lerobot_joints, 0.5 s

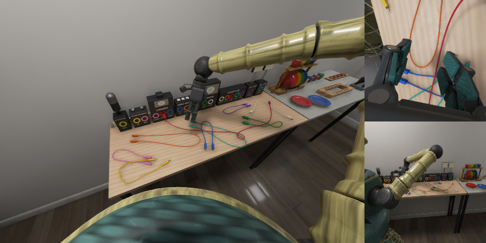R joints 126 29 57 111 -42 -66 -27, 596 -2 988, -31 19 -93, 95 -6 -32, 56. Torso joints 565. Base. Head 5 46. Camera 130 6 1415, 70 6 -72, 8 -100 0
{"j1.pos": 125.6, "j2.pos": 29.2, "j3.pos": 56.7, "j4.pos": 110.9, "j5.pos": -41.6, "j6.pos": -66.3, "j7.pos": -26.6, "grip.pos": 50, "t1.pos": 565.1, "forward.pos": 0.0, "left.pos": 0.0, "turn_left.pos": 0.0, "pan.pos": 4.5, "tilt.pos": 45.7}

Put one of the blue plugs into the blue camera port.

{"j1.pos": 127.6, "j2.pos": 36.5, "j3.pos": 59.1, "j4.pos": 121.8, "j5.pos": -57.5, "j6.pos": -64.5, "j7.pos": -49.2, "grip.pos": 50, "t1.pos": 565.7, "forward.pos": 0.0, "left.pos": 0.0, "turn_left.pos": 0.0, "pan.pos": 4.5, "tilt.pos": 45.7}
